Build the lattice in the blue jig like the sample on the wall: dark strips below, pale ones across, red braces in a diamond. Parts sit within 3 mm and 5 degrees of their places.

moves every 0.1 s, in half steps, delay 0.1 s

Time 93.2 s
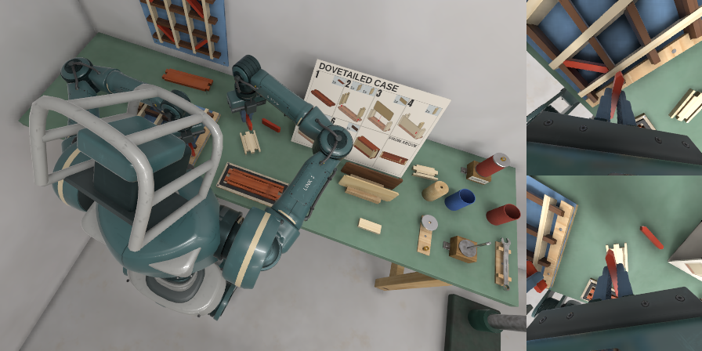C566 R493693390500600500593500536011e550647338 L445706370500600501593500537011e377657395

B497534506
B497533506
B497531506
B497530505
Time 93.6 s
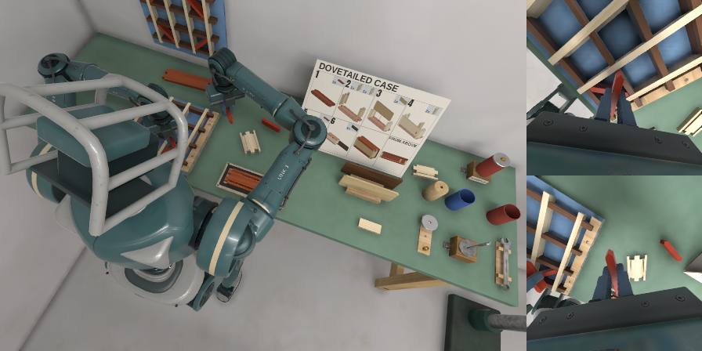C566 R477693395500600500593500538011e534647345 L430706375500600501592500539011e361657398

B497529505
B498528505
B498526505
B498524504
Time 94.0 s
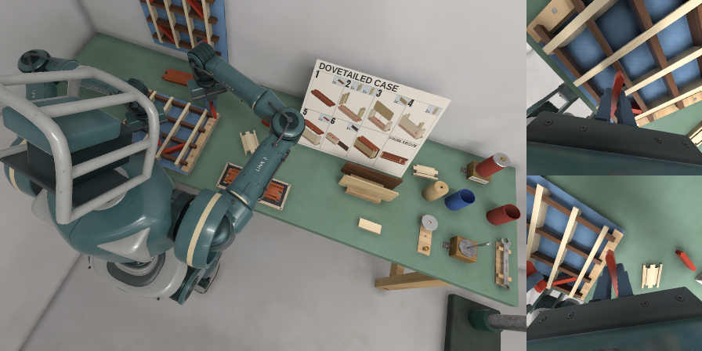C566 R463693400500600500592500539011e521647350 L416706378500600501591500540011e347657401

B498522504
B498520503
B498518503
B499517503
